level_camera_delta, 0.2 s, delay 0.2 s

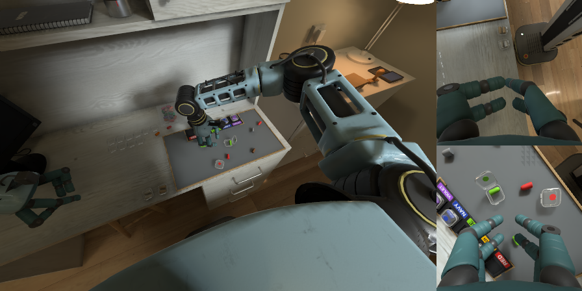R -26 499 351, 29 96 4, -28 13 -95, 18, tips 19 -17 131, 19 17 131, -19 17 131, -19 -17 131. L -383 399 93, 41 91 10, 21 1 -98, 0, tips 1 0 133, 19 -13 105, -19 -13 106, -19 12 106. Base. Head -22 57. Camera 562, 0 84 54, 100 0 0

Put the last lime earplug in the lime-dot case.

R476513503485457502499t500500500i500500500m500500500r500500500 L500500500t500500501i500500500m500500500r500500501 B500500500
